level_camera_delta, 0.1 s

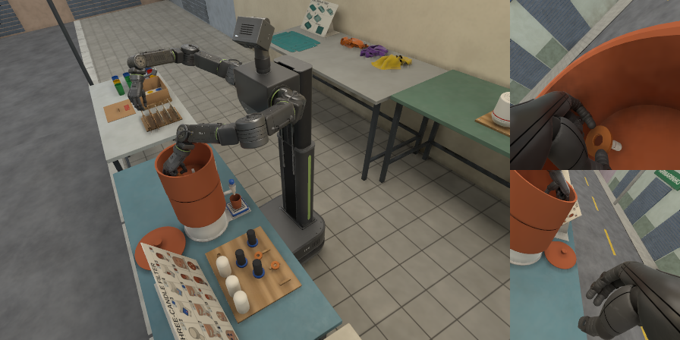R -610 673 1276, 0 100 0, -19 0 -98, 22, tips 13 22 105, 20 57 105, 5 56 105, -8 34 56, -18 33 50. L -407 792 892, 0 100 0, 88 0 47, 19, tips 13 -15 91, 15 -56 92, 5 -38 54, -9 -35 48, -18 -35 44. Base. Camera 1858, -7 66 75, 99 11 0

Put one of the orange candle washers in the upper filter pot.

R500500500500500500501t500499499i500500500m500500500r500500500l500500499 L499505501500500500485t500498499i501505498m500500500r500500500l500501501 B500500500
